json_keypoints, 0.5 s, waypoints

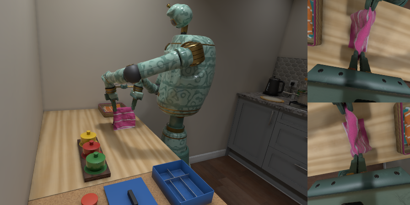R 303 -53 132, 17 6 -98, 33 -94 0, 2. L 423 -9 130, -21 -8 -98, -34 94 0, 8. Base. Camera 351 1154 537, -15 -95 -28, -99 12 10
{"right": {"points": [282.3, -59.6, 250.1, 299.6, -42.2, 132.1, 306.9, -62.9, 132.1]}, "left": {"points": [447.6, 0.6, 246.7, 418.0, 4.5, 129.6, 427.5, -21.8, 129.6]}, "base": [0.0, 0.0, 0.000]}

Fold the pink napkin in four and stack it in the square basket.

{"right": {"points": [287.5, -79.3, 288.3, 303.0, -63.5, 169.8, 310.1, -84.4, 170.0]}, "left": {"points": [451.4, -20.9, 286.6, 423.6, -18.2, 169.3, 431.4, -41.5, 169.5]}, "base": [0.0, -0.1, -0.001]}
